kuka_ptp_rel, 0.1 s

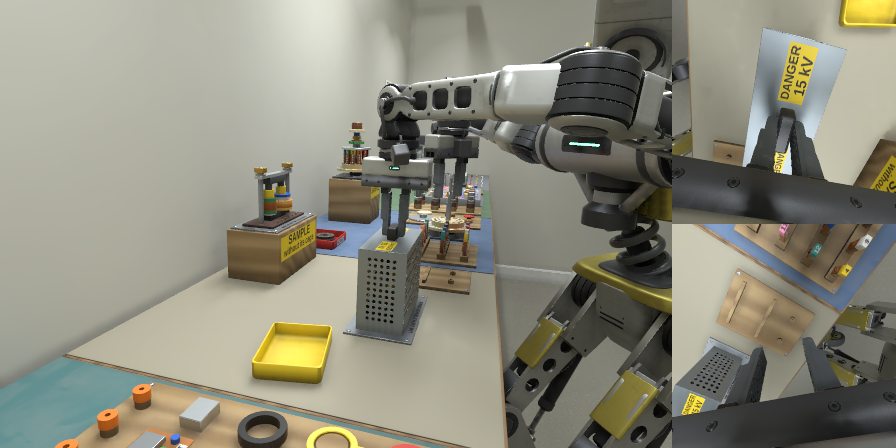R joints 121 56 -99 136 -67 90 156, 285 -181 196, 0 0 -100, -98 -21 0, 41. L joints 103 10 -97 77 104 -88 -55, 474 -1 161, 0 0 -100, 85 -52 0, 16. Torso joints 315. Base. Camera 739 704 335, -22 -95 -22, -98 22 2

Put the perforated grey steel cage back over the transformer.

R: PTP_REL {A1 -0.07, A2 -0.03, A3 -0.05, A4 -0.14, A5 -0.05, A6 0.00, A7 -0.11}
L: PTP_REL {A1 -0.57, A2 -0.03, A3 -0.23, A4 -0.02, A5 -0.42, A6 0.42, A7 -0.02}
L: GRIP(1.3)
